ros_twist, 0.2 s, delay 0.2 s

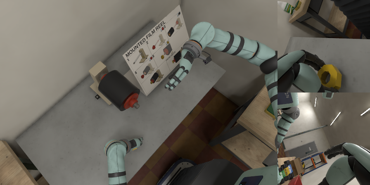R 453 -146 447, 15 79 -60, -38 60 70, 81, tips 13 -13 102, 18 91 103, 3 92 104. L 465 62 39, 24 2 -97, 39 91 12, 46, tips 13 -8 105, 18 -66 105, 3 -67 105. Base. Camera 307 124 1053, 30 -26 -92, -72 -69 -4

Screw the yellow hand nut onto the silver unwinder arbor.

right_twist: {linear: {x: 0.000, y: 0.000, z: 0.000}, angular: {x: 0.00, y: 0.00, z: 0.00}}
right_gripper: {position: 0.081}
right_thumb: {thumb_x: 0.000, thumb_y: 0.000, thumb_z: 0.000}
right_index: {index_x: 0.000, index_y: 0.000, index_z: 0.000}
right_middle: {middle_x: 0.000, middle_y: 0.000, middle_z: 0.000}
left_twist: {linear: {x: 0.020, y: -0.104, z: 0.086}, angular: {x: 0.10, y: -1.02, z: -0.11}}
left_gripper: {position: 0.031}
left_thumb: {thumb_x: 0.000, thumb_y: 0.000, thumb_z: 0.000}
left_index: {index_x: 0.000, index_y: 0.000, index_z: 0.000}
left_middle: {middle_x: 0.000, middle_y: 0.000, middle_z: 0.000}
cmd_vel: {linear: {x: 0.000, y: 0.000}, angular: {z: 0.00}}
